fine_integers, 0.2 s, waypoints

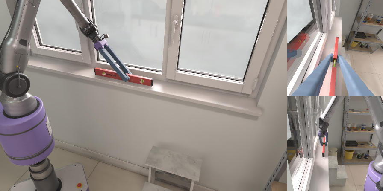R 715 49 1070, 46 -48 -74, -71 -71 1, 21. Camera 248 -1220 1853, 35 74 -58, 91 -42 1
71480,4917,107026,24877,-10258,9471,2067

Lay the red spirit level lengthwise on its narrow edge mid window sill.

71435,4925,106743,24928,-10275,9413,0
